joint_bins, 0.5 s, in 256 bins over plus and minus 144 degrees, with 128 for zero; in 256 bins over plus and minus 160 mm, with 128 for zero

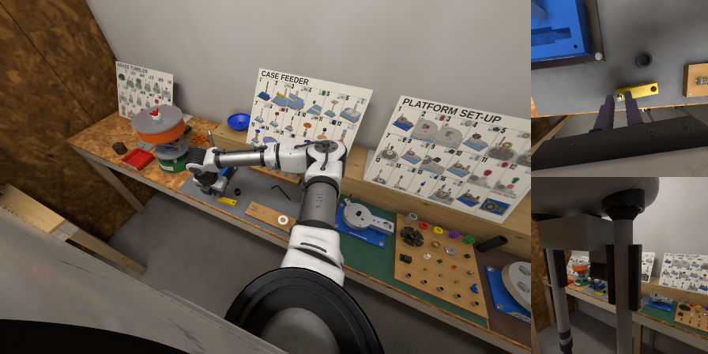R joints 3 87 -103 107 73 -81 103, 583 367 47, 17 1 -98, 6 -100 0, 19. Torso joints 671. Base. Camera 242 29 676, 60 24 -77, 37 -93 0

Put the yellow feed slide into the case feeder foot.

128 127 127 127 127 128 128 30 128 128 128 128
